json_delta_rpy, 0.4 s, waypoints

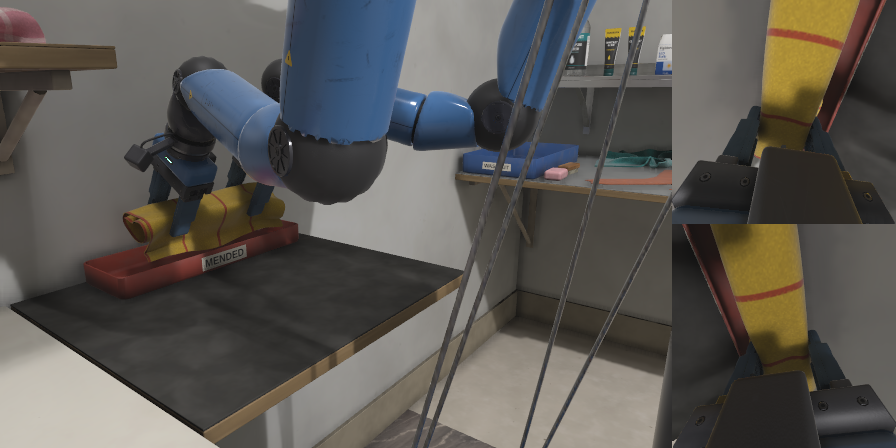R 600 -55 97, 51 1 -86, 86 3 51, 54. L 595 97 97, 51 1 -86, -86 -2 -51, 54. Base. Camera -124 518 293, 64 -72 -26, -75 -66 -2

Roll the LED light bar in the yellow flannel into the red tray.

{"right": {"position": {"x": 21.5, "y": 0.7, "z": -10.2}, "grip": 0.46}, "left": {"position": {"x": 21.3, "y": -0.3, "z": -10.4}, "rotation": {"roll": 0.1, "pitch": 0.0, "yaw": -0.1}, "grip": 0.47}, "base": {"forward": -0.4, "left": 0.0, "turn_left": 0.0}}
